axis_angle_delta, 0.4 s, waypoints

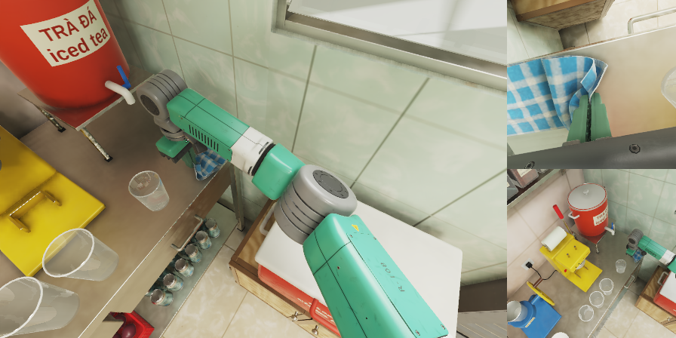R 578 -288 818, 0 -1 -100, 0 100 -1, 2. Base. Camera 237 -61 1325, 29 -48 -83, -85 -52 0

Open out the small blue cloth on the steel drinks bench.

position: 0.0 0.3 -0.4; rotation: 0.90 0.40 0.15 0.3; gripper: 0.0
base: 0.0 0.0 0.0
